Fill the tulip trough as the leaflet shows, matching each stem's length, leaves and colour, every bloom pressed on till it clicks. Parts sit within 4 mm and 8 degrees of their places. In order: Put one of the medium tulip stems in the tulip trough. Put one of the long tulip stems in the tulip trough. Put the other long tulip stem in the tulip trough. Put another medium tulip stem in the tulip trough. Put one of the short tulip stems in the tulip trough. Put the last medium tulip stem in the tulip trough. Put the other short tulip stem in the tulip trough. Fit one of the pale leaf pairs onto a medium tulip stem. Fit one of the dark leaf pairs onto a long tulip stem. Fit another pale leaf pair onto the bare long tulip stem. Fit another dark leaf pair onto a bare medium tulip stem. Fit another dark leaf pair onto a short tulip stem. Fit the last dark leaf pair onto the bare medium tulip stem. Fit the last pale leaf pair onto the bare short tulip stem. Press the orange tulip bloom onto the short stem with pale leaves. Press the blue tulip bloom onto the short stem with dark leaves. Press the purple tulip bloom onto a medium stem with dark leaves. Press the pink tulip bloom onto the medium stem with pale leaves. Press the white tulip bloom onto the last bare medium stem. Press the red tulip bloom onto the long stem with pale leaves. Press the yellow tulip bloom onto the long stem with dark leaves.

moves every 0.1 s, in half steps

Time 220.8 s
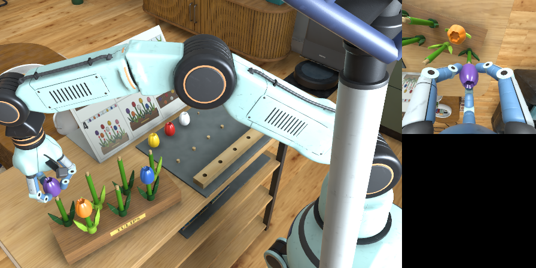C543 R412659376500600500407500464028t500478646i519511646m481511646e498583379

R502524498
R500520500
R500518500
R500516500m530480478
hold
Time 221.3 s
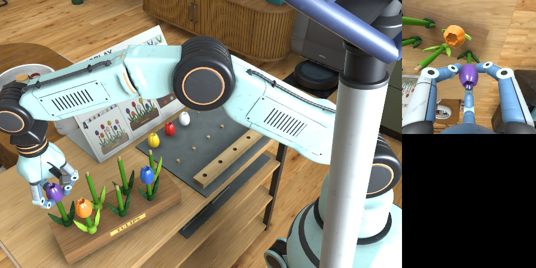C543 R412664376500600500407500464028t500478646i519511646m481511646e498584379

R500508500
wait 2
R500514500
R500522500
R500528500
R500532500i468482478m532482478
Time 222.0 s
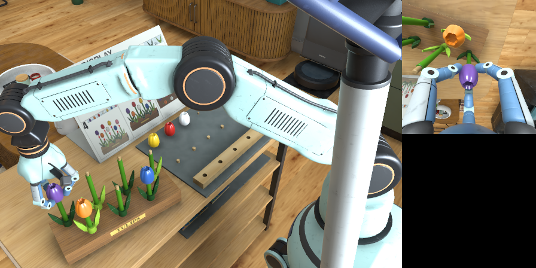C543 R412664376499600500407499464027t500478645i518511645m481511645e497584379

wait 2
R500520498
R500508498
R500492500
R500476500
R500470500
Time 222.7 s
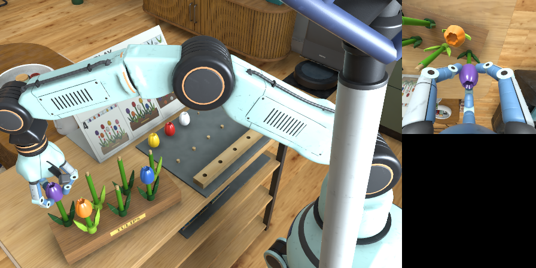C543 R412662376500600500407500464028t500478645i518511646m481511646e498584379

R500476500
R500486500
hold
hold
hold
hold
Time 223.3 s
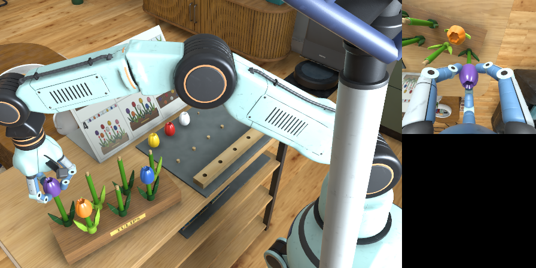C543 R412658376500600500407500464028t500478645i518511646m481511646e498583379

R500512500502498500500
R500522500
R500526500
R502524502t500520491i475485485m525485485
R502516502t500507497i491495496m509495496
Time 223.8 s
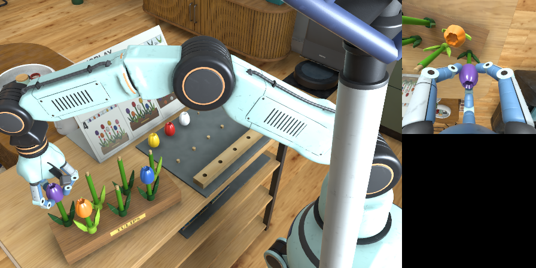C543 R412664376500600501407500463028t500478646i519511646m481511646e498584379

Rt500499500i501500500m499500500
Rt500497500i502502500m498502500
Rt500496500i504502500m496502500
hold
Ri502501500
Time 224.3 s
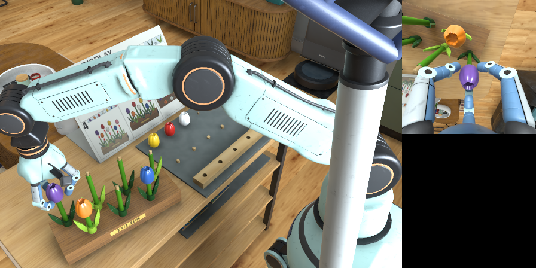C543 R412664376500600501407500463037t500473646i523513646m476513646e498584379

Rt500499500i503502500m498501500
Rt500498500m498501500
hold
Ri501501501
Rt500499501i501500501
hold
R500498500t500496500i503501500m497502500
R500482500t500497500
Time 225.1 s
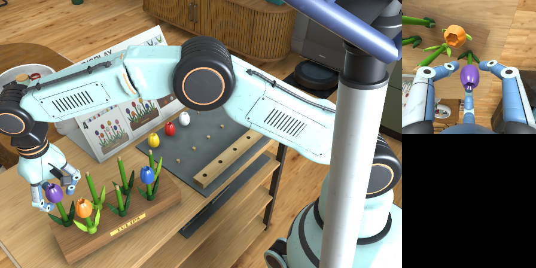C543 R412664376500600501407500463044t500470647i526515647m474515646e498584379

R500462500
R504440506
R513430519
R529444542500502500500
R546470563500504500500
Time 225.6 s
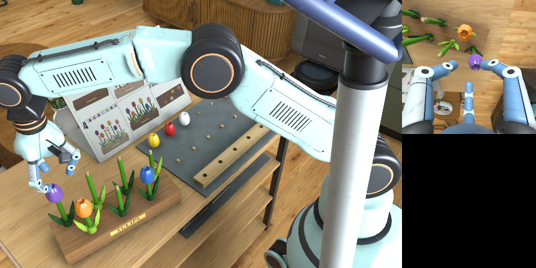C543 R414651379499600501407500463049t500467647i528516647m471516646e502577381

R557496576500504500500
R561512582500504498500
R561520584500506498500
R561522584500506500500
R561522584500506500500
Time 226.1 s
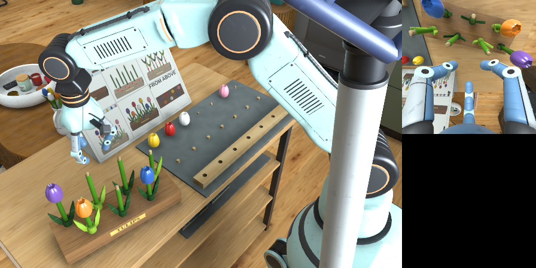C543 R430652401499600501405500468049t500467647i528516647m471516646e515565391

R561522586500506498500
R561522586500506498500
R563524584500506500500
R563522584500506500500
R563522584
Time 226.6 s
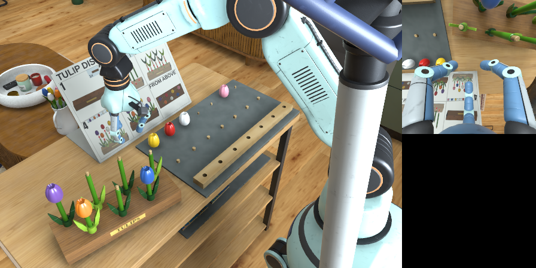C543 R448659427499600500404499473049t500467647i528516647m471516646e523561400

R561522584502506498500
R559522584502506498500
R561522584500506500500
R563522584500506500500
R563522586502506498500
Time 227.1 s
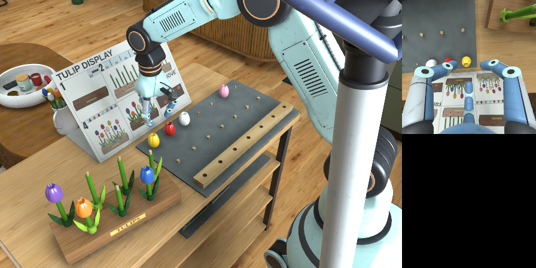C543 R465665450499600500402499478049t500467647i528516647m471516646e529561409

R561522586502506498500
R561524584500506500500
R561522584500506500500
R561522584
R561524584502504500500
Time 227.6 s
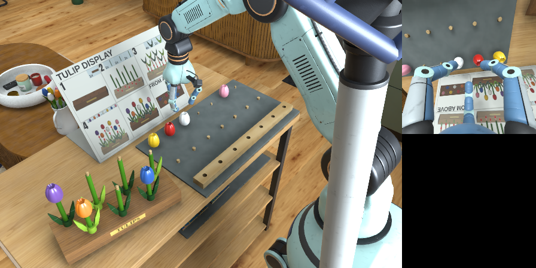C543 R481671474500600499401499483049t500467647i528516647m471516646e533564420

R559522584502506500500
R561522584502506498500
R561524584500506498500
R563524586500506500500
R563522586502506500500
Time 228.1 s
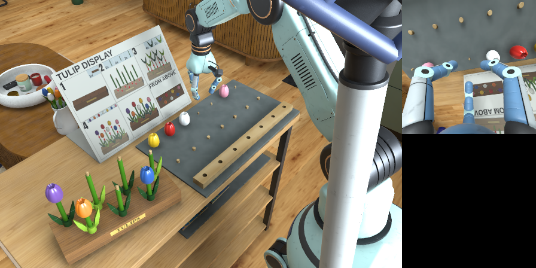C543 R498678497500600499401500489049t500467647i528516647m471516646e537572433

R561522584502506500500
R559524582502506500500
R559524582502506500500
R552524571
R540526557500502498500
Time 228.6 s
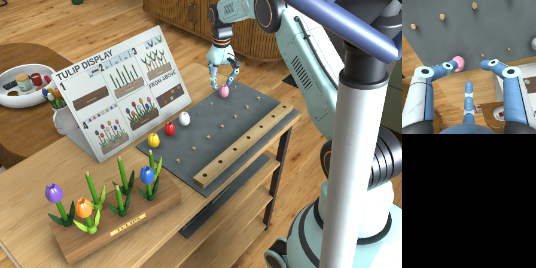C543 R512683518499600500400499493049t500467647i528516647m471516646e543585447

R524522534
R509516515502502500500
R502508504
hold
hold
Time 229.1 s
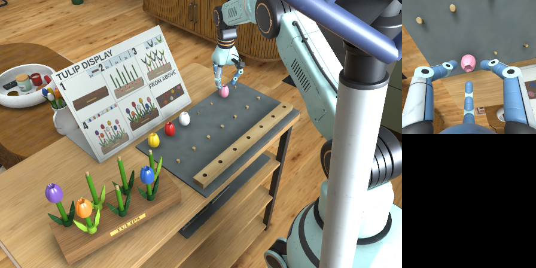C543 R517688525500600500400500495049t500467647i528516647m471516646e544590450

hold
hold
R502512500t500502499i497499499m502499499
R502524500t500507498i491495497m508495498
R502538500t500503499i496498499m503499499
R502542500t500507498i491495497m509495497
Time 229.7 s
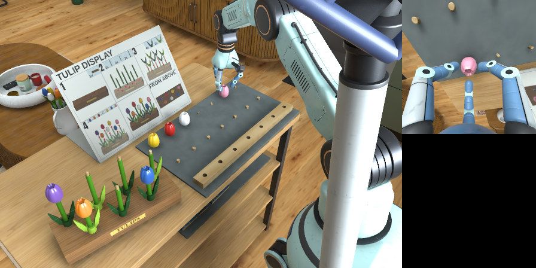C543 R517693525500600500400500495038t500472645i523513645m476513645e544592451

R502538500t500501500i499499500m502499500
R500528500t500508498i490494497m510494497
R500516500t500499501i500500501m500500501
Rt500496502i506503503m495503503
Rt500500501i500500501m500500501
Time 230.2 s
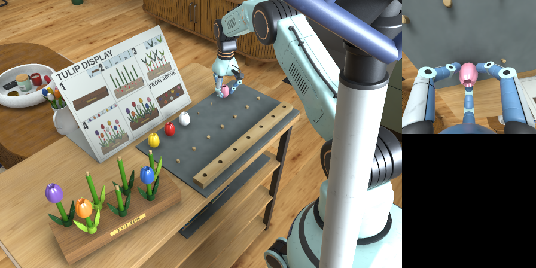C543 R517699525500600500400500495034t500474645i521512645m478512645e543595453

Rt500512496i485491493m515491493
Rt500524489i471483482m529483483
Rt500525487i469483479m530483480
Ri471484481m529484481
hold
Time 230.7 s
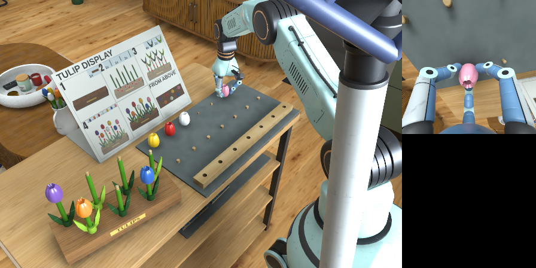C543 R517699525500600500400500495028t500477645i519511644m481511644e543595453

Rt500523488
hold
hold
R500484500
R496468494
R488456473
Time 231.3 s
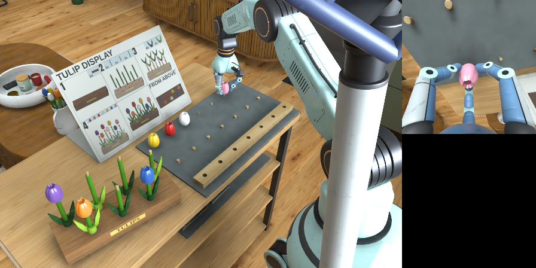C543 R517695523500600500400500495028t500477645i519511644m481511644e543593452

R475450450
R464452430500502500500
R457460415498506500500
R454466409498506500500
R454466409498504500500
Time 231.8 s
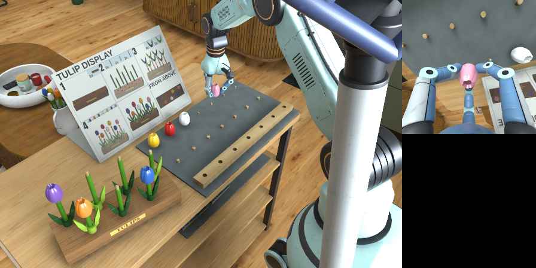C543 R507684505500600500400500498028t500477645i519511644m481511644e540575438

R456466409498504500500
R454468409498506500500
R454468411
R454468409498504500500
R454468409498506500500
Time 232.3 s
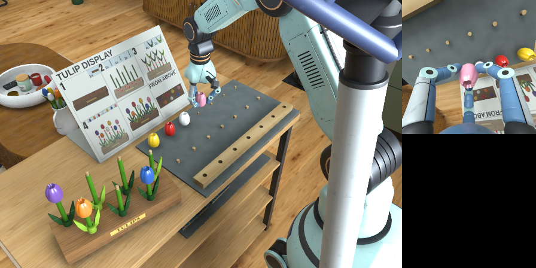C543 R494674477500600500400500503028t500477645i519511644m481511644e538563422

R454468409500506500500
R454468409500504500500
R454466411498504500500
R454466411498506500500
R454468409
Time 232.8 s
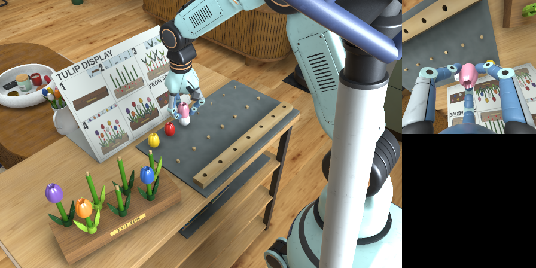C543 R482665451500600501400500508028t500477645i519511644m481511644e538554408

R456470409498504500500
R454468409498506502500
R454466411498506502500
R454468411498504500500
R454470413498504500500
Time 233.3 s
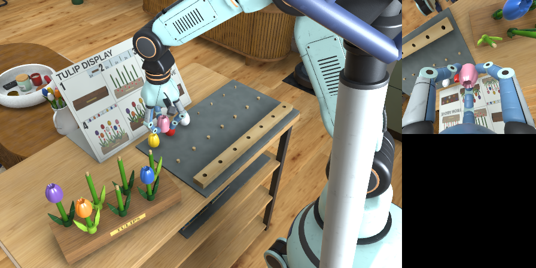C543 R469656426500600501401500513028t500477645i519511644m481511644e539550397

R457476419498504500500
R468486438
R479496459
R489502477
R495506490
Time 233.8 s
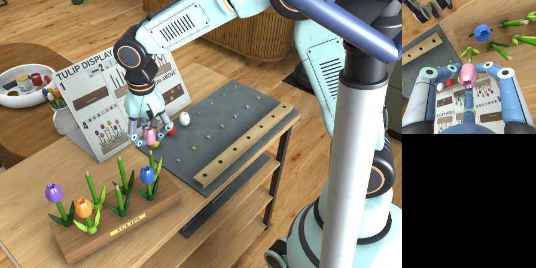C543 R463654414500600500401500514028t500477645i519511644m481511644e537550393

R498506498
hold
R500502500500502502500
hold
R500500500500500500500
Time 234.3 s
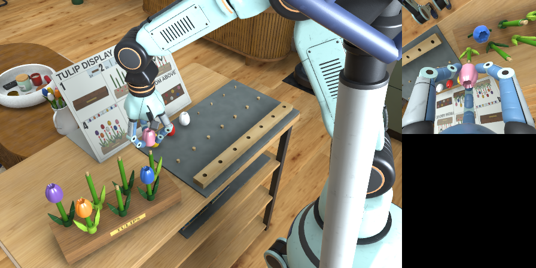C543 R463655413500600500401500515028t500477645i519511644m481511644e537550393

hold
hold
R500514500
R498528498500502500500
R498530498
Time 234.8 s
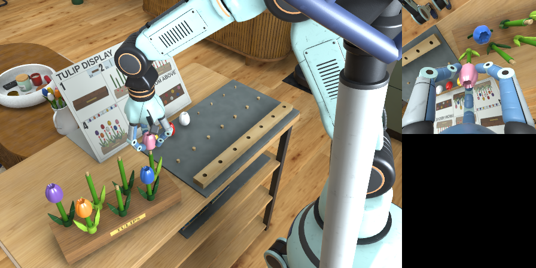C543 R463659413500600500401500515028t500477645i519511644m481511644e535551394

R500524500
R500522500
R500520500
R500512500
hold
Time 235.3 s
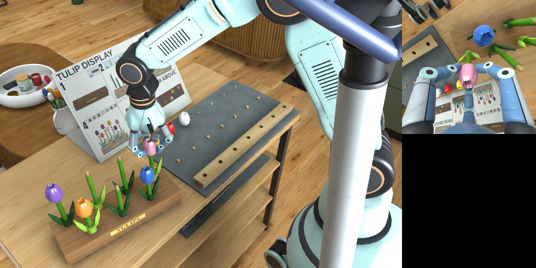C543 R463663413500600500401500516028t500477645i519511644m481511644e533553394

hold
R500508500
R500516500
R500522500
R500526498
R500526498
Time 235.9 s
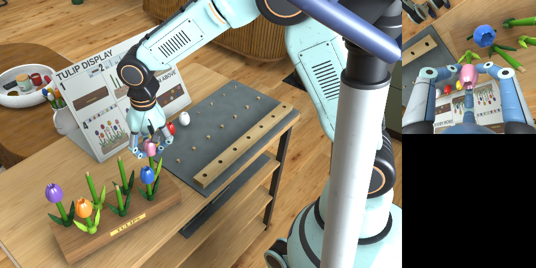C543 R463665413499600500401499516028t500478644i519511644m481511644e532553395

R500524500
R502514500
R502502500500500498500
R500486500
R498472500
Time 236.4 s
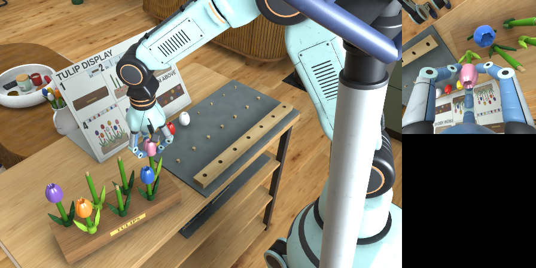C543 R463663413500600500401500516028t500477644i519511644m481511644e533553394

R500468500
R500476500
R500488500
hold
R500498500
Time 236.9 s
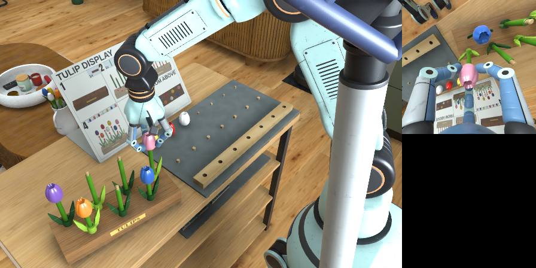C543 R463658413500600500401500516028t500477644i519511644m481511644e535551394

hold
hold
hold
R500512500
R500524500
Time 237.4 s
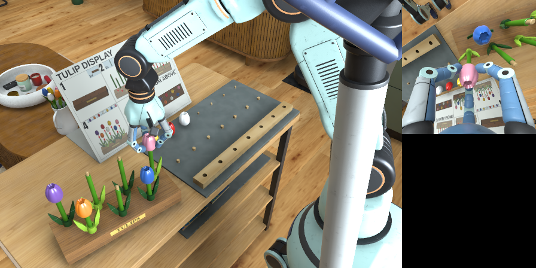C543 R463660413500600500401500516028t500477644i519511644m481511644e535552394

R500528500
R500526500t500517492i477487487m522487487
R500516500t500506498i492495497m508495497
Rt500499500i501500500m499500500
Rt500497500i502501500m498502500
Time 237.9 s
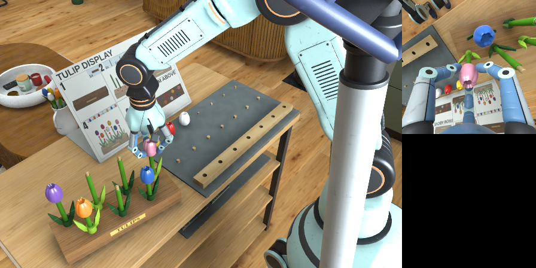C543 R463664413500600500401500516031t500476645i520511645m480512645e532553394

hold
Ri501501500m499501500
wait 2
Rt500496501i505503501m495503501
Rt500495501i506504501m494503501
Rt500494501i506503501m494503501
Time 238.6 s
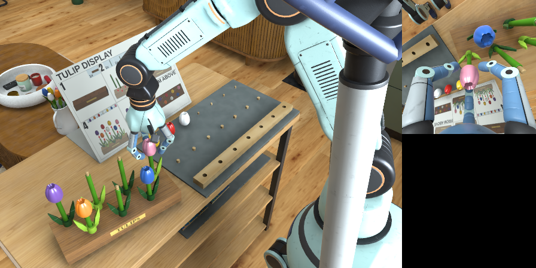C543 R463664413500600500401500516043t500470645i526515646m475515646e532553394

Rt500496501i504502501m496502501
hold
hold
hold
R500482500
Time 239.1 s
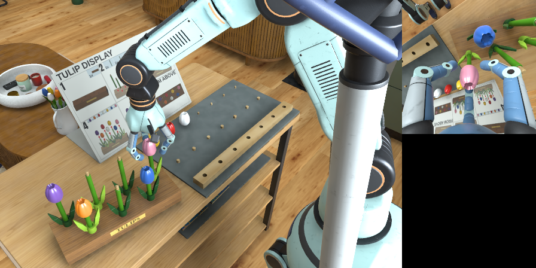C543 R463664413500600500401500516049t500467646i528516647m472516646e532553394

R500462500m499500500
R500438502
R501426510
R510442533500498500500
R516470557500496500500
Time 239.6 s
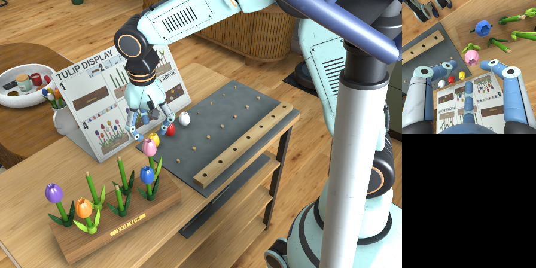C543 R464649416499600500401499515050t500467646i528516647m471516646e539549393

R521504578500494500500
R522532588500492500500
R524544590500492498500
R526548592500492498500
R524548590502492500500
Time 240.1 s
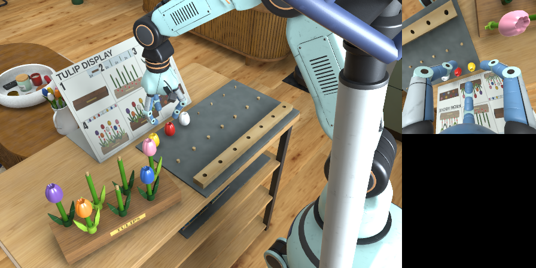C543 R470658442500600499400500507050t500467646i528516647m471516646e536553402

R524548590502492500500
R524548588502492500500
R524550590502492500500
R524550590502492500500
R524550590502492500500
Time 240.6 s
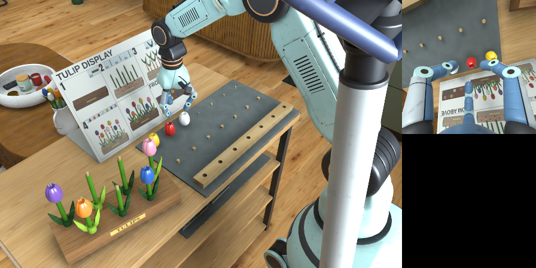C543 R476671467500600500400500499050t500467646i528516647m471516646e532562415

R524552588500492500500
R523554582500492500500
R518556563
R511552541502498500500
R505538520
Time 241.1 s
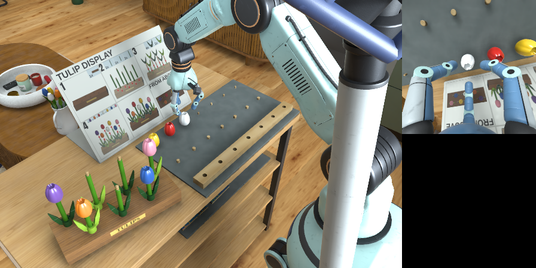C543 R481686484500600499400500494050t500467646i528516647m471516646e528575429

R501522508
R502510500
R500504500
hold
hold
hold
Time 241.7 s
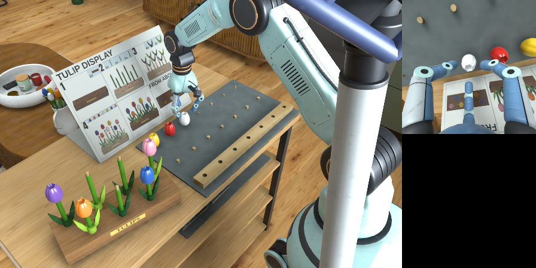C543 R481688484500600500400500494050t500467646i528516647m471516646e528576430

R500512500t500502500i497498499m503499499
R502524500t500508498i489494496m511494497
R502536500t500503500i495497499m504498499
R500544500t500509497i488493496m511493496
R500540500t500501501i500500501m501500501
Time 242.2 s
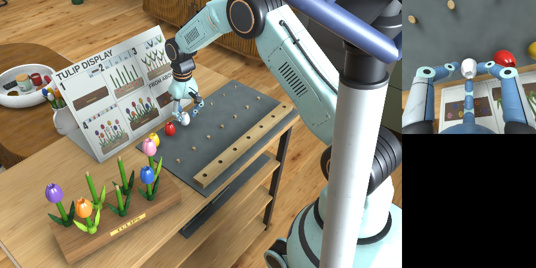C543 R481695484500600500400500495035t500473645i521512644m478513644e526580432

R500528500t500507498i492496498m508495498
R502516500t500496502i507504503m494504503
Rt500495502i507504503m493504503
Rt500494502i508504502m492505503
Rt500503501i498499501m502499501
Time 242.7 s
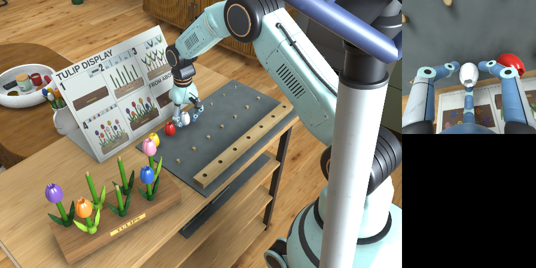C543 R481699485500600500400500495043t500470647i526515647m474515647e525582433

Rt500506500i495497500
Rm506496499
Rt500506499i494497499m506497499
Rt500506499i494497499m505497499
Rt500501499i498499499m501499499
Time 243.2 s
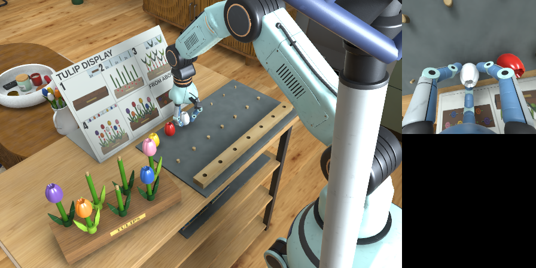C543 R481699484500600500400500495032t500477647i521512647m479512647e525582433

Rt500510495i486491493m513492493
Rt500521490i474484484m525485485
Rt500528485i466480476m533481477
hold
hold
R500484500
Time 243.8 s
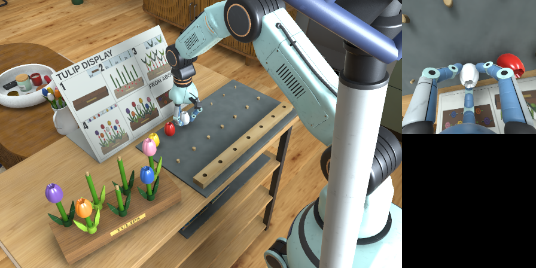C543 R481699484500600500400500495028t500478646i520511646m481511646e525582433

R500464500
R500438500
R500418500
R498400498
R497396492
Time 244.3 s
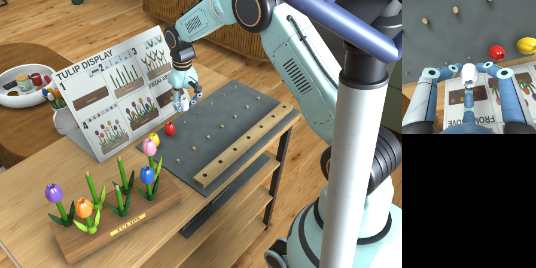C543 R481681484500600500400500495028t500478646i520511646m481511646e530573428

R488404469
R480420445500502500500
R471438422500504500500
R466456410498506500500
R464468401498506498500
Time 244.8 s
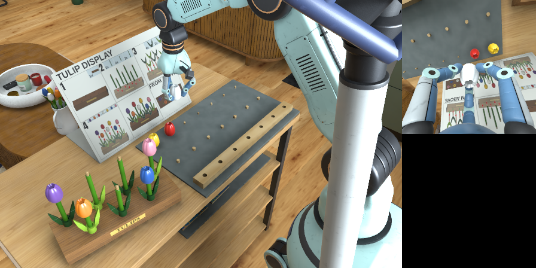C543 R475660468499600500400499497028t500478646i519511646m481511646e534560414

R464472399500506500500
R462472399500506500500
R462472401498506500500
R460472399498506500500
R462472399498506500500
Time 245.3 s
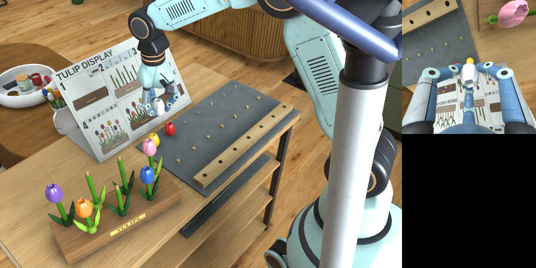C543 R466653440500600501400500503028t500479646i519511646m481511646e535554402

R464472399498506500500
R464474401498506500500
R462472399498506502500
R462472399498506502500
R462472399498506500500
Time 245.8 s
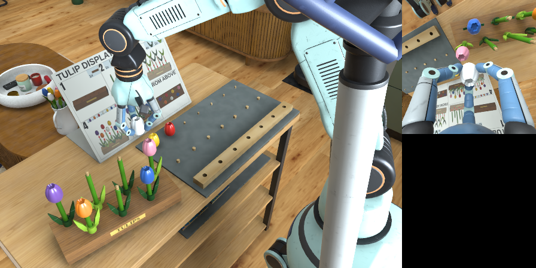C543 R456645412500600501400500509028t500479646i519511646m481511646e535551392

R462474399498506500500
R462482401500506500500
R464494405500506500500
R473524426
R483550453
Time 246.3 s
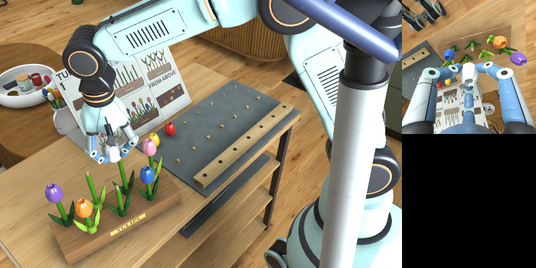C543 R447643387500600501401500514028t500479646i519511646m481511646e529553385

R491556477
R496548494498500502500
R500532500
R502516502
R502508500
